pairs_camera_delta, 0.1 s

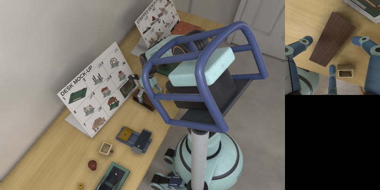R 24 -4 1376, -4 65 76, 59 -60 54, 95, tips 0 -56 147, 48 28 146, -48 28 147. Base. Camera 1167, 1 -59 -80

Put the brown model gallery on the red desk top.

position x=+0 y=+11 z=+12 rotation rx=+0.1 ry=+0.0 rz=+0.1 grip=+1 thumb thumb_x=+0 thumb_y=+0 thumb_z=-1 index index_x=+0 index_y=+0 index_z=+0 middle middle_x=+0 middle_y=+0 middle_z=+0 | base forward=+0 left=+0 turn_left=+0.0
